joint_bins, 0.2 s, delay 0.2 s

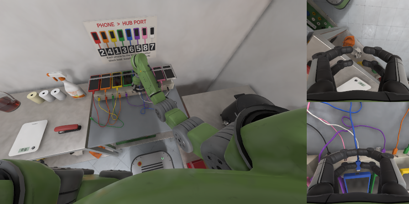R joints -17 34 19 62 125 148 49, 599 -14 123, 0 9 -100, 0 100 9, 0, tips 18 -6 130, 18 4 129, -18 12 129, -18 -10 128. L joints 75 -31 86 57 123 144 3, 175 556 103, 0 0 -100, -71 71 0, 21, tips 18 18 131, 18 -18 130, -18 -19 130, -18 19 131. Torso joints 706. Base. Camera 100 -11 738, 52 -11 -85, -20 -98 0

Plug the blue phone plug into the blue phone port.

129 127 128 130 132 126 129 0 128 128 128 128 128 128 128 128 128 128 128 128 128 128 128 128 128 128 128 41 128 128 128 128 128 128 128 128 128 128 128 128 128 128 128 128
